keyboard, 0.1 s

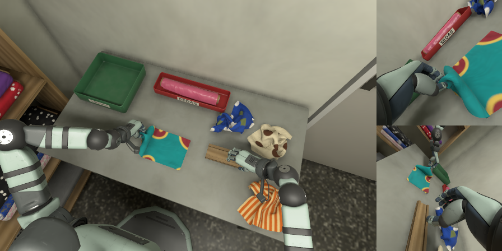R 167 808 210, -20 97 16, -74 -26 62, 39, tips 12 14 105, 18 66 105, 3 66 106, -11 65 102. L -210 885 360, 12 99 1, -33 4 -94, 1, tips 14 -34 103, 19 -48 105, 4 -48 105, -11 -43 102. Base. Camera 957, -1 91 41, 100 1 0

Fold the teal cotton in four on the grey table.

L> f3 s1 x1
